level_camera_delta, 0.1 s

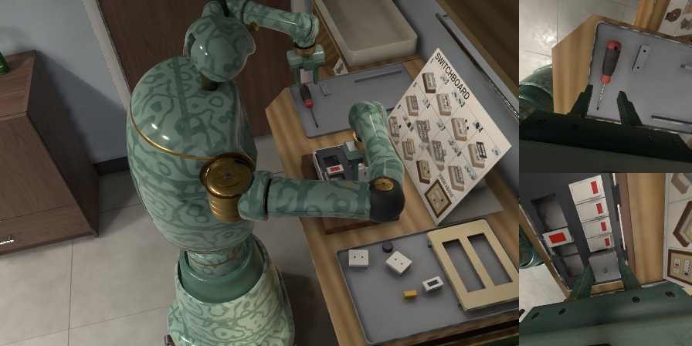R 164 1129 991, 0 100 0, 99 0 17, 44. L 31 1132 1412, 0 100 0, 98 0 19, 44. Base. Camera 1242, -8 74 67, 99 11 0

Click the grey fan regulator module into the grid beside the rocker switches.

R500504500500500500490 L500500500 B500500500
